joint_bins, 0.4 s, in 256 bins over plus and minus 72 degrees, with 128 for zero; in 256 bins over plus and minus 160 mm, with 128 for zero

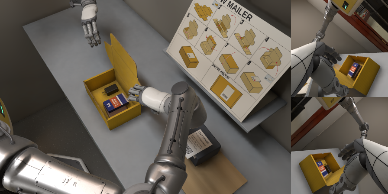R joints 57 72 -59 101 149 -65 -100, 537 -208 997, 4 50 -86, -45 78 43, 86, tips 10 -2 134, 25 100 136, 7 99 136, -11 100 132. L joints 87 65 -122 87 3 67 34, 560 197 998, -1 -50 -87, 52 73 -43, 74, tips 11 -6 134, 25 -96 135, 6 -96 135, -11 -97 131. Torso joints 753. Base. Camera 258 -652 1772, 32 49 -81, 82 -57 -2

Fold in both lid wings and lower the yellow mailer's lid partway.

134 116 127 116 126 117 126 193 129 133 128 128 127 128 128 128 128 128 128 128 128 116 130 114 127 140 127 183 128 128 128 128 128 128 128 128 128 128 128 128 128 128 128 128
